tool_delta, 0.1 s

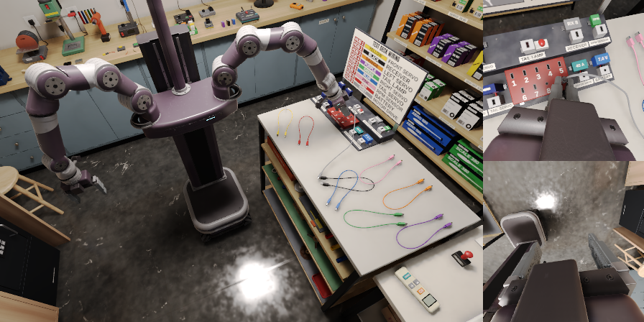R -687 856 551, 0 100 0, -93 0 -38, 94. L 454 878 986, 58 81 -5, -7 -1 -100, 10. Base. Camera 978, -6 78 63, 100 8 0

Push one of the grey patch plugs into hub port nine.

R500500500 L492493518501501501490 B500500500
